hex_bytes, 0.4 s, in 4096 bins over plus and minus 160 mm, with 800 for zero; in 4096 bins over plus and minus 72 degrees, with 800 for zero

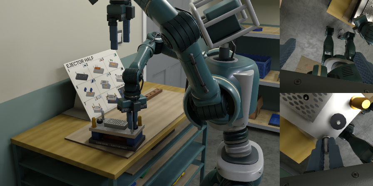R -33 595 1270, -1 100 0, 88 1 48, 10. L -63 217 1094, 0 100 0, 27 0 96, 110. Base. Camera 713, 0 34 94, 100 0 0

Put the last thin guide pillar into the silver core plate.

8028008727F47FA800FF3800800800800800800000800800800
